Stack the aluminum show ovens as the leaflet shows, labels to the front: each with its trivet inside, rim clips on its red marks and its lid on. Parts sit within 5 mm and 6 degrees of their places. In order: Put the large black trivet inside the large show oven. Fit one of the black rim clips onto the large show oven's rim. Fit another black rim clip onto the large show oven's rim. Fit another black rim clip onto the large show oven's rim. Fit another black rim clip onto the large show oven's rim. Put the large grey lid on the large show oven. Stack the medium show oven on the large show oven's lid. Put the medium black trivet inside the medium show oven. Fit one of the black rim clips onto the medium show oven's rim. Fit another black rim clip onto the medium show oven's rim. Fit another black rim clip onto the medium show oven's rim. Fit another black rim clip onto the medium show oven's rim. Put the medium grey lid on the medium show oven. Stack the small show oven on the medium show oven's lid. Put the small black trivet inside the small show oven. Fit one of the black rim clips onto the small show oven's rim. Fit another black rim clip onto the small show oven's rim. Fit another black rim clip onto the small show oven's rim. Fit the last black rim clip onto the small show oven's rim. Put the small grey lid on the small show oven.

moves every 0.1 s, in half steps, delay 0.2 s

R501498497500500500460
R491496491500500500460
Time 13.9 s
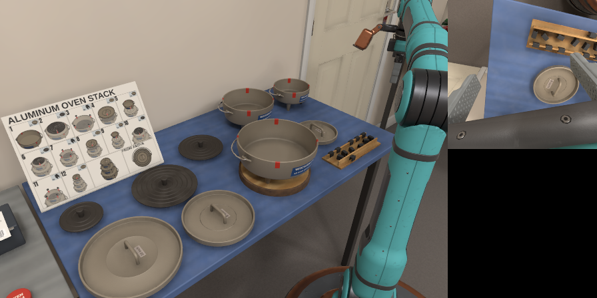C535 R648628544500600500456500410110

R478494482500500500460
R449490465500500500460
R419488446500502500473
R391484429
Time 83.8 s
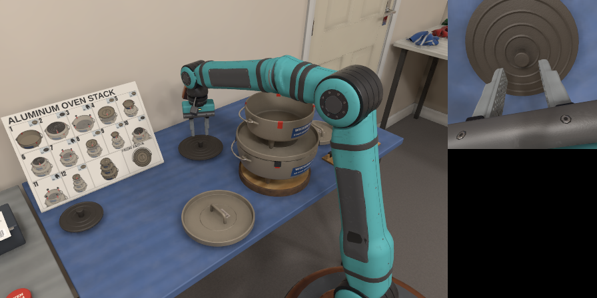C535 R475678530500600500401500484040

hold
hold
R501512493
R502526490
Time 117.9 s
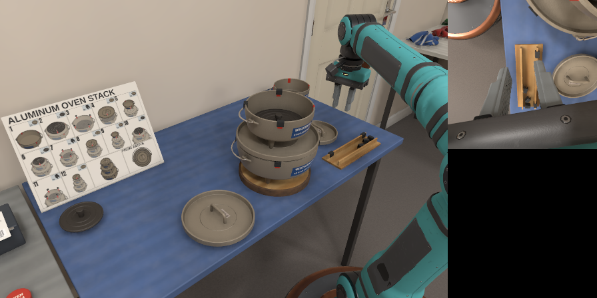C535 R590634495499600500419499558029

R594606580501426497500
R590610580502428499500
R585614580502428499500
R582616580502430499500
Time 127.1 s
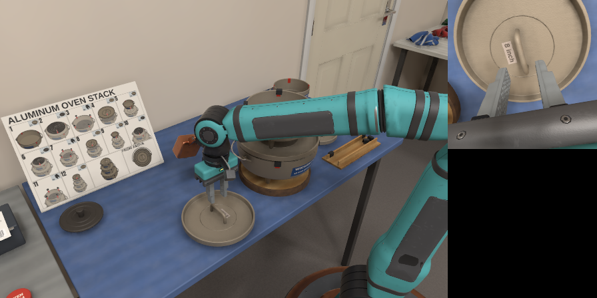C535 R493674437500600500421500439032

hold
hold
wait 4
R504510500498494501500
R505522502498490501500
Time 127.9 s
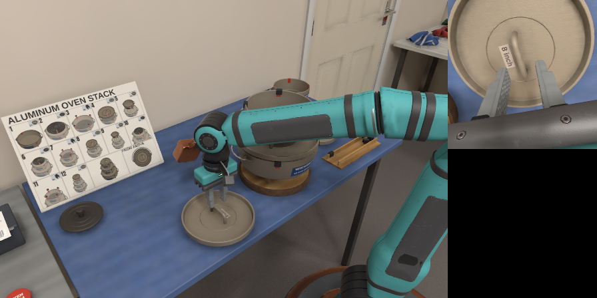C535 R493676437500600500420500440032

R507538501
R505544502
R503540501
R502532499
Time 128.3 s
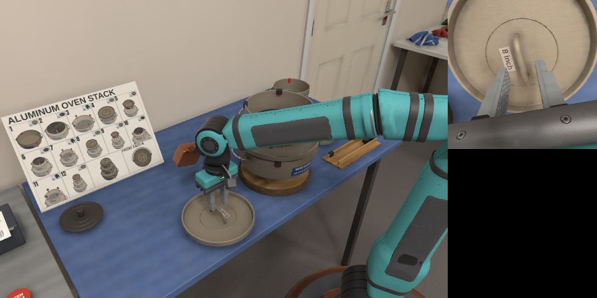C535 R494681437500600500423500437032

R502520499
R502512499
R502506499
hold
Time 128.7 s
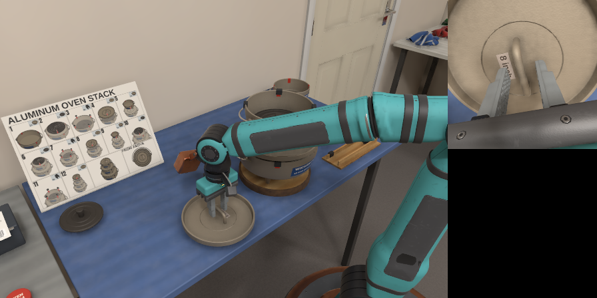C535 R494686437500600500423500437032

hold
R502498499500498500468
hold
hold
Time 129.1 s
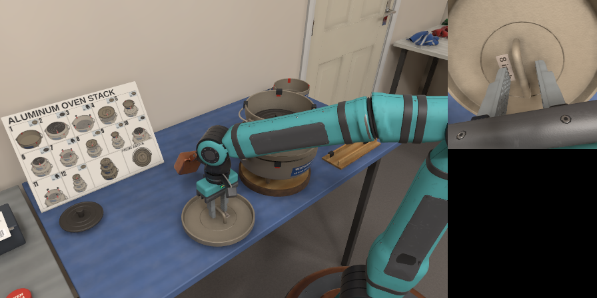C535 R494687437500600500423500437032

hold
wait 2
R502482499
R502460499
R502422499
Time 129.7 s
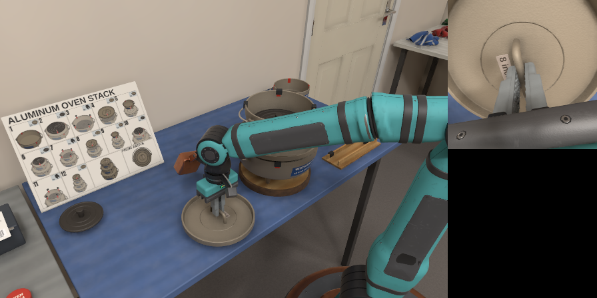C535 R494687437500600500423500436008

R502392499
R503362501501502502500
R504348503
R506340508
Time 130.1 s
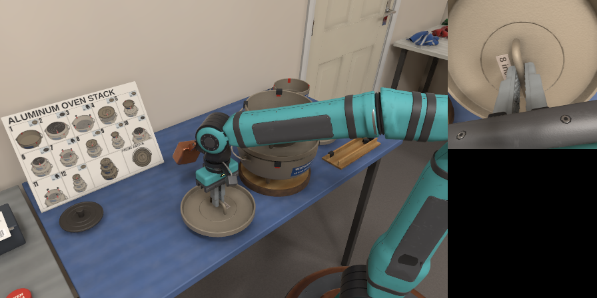C535 R494675437500600500423500436008

R510340511
R514340515
R520342521
R527346531
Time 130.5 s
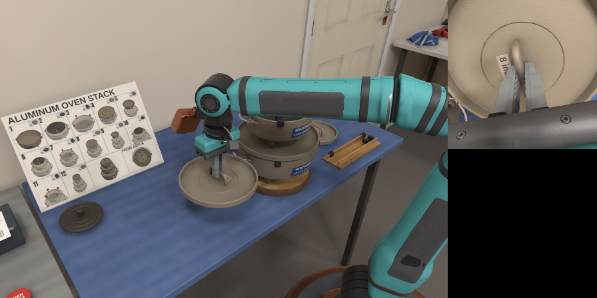C535 R495652438500600500423499437008

R537352542
R552368559
R567388576
R583422595
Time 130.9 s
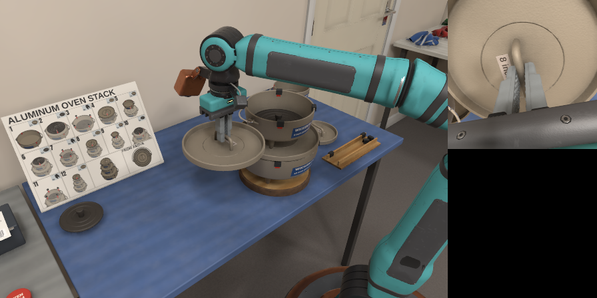C535 R499624443499600500423499437008

R597456608502502499500
R603480616
R605494620
R605496620
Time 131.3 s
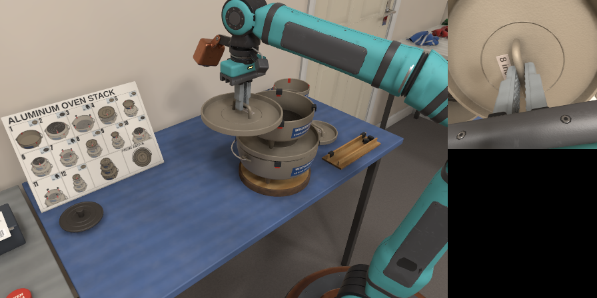C535 R513612459499600499422499437008

R605498620
R602498614
R592502604
R569512575
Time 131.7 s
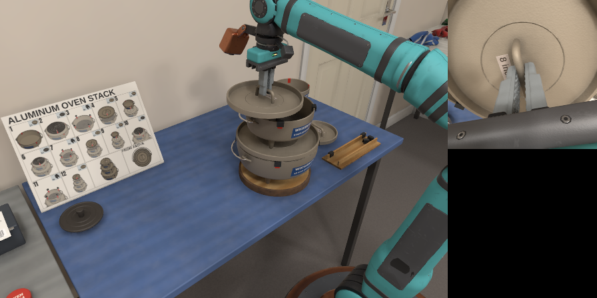C535 R529611479499600500422499437008

R544522547
R521520521
R508512507
hold
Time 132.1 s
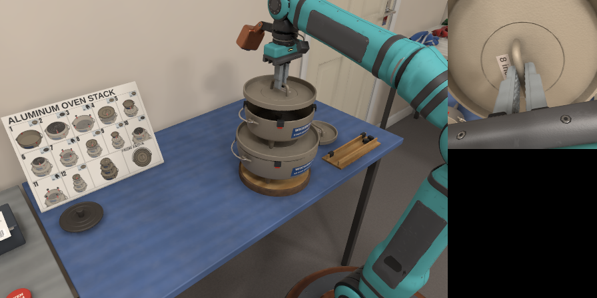C535 R540614491499600500422499437008

R502498499
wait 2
R501510497
R503522496499500498500
R503530496
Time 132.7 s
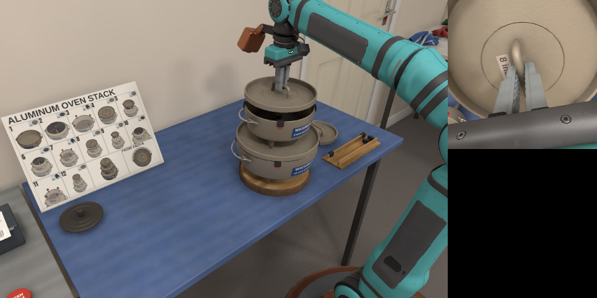C535 R541615492500600500422500437008

R503526496
R501520497
R501512497
R502504499
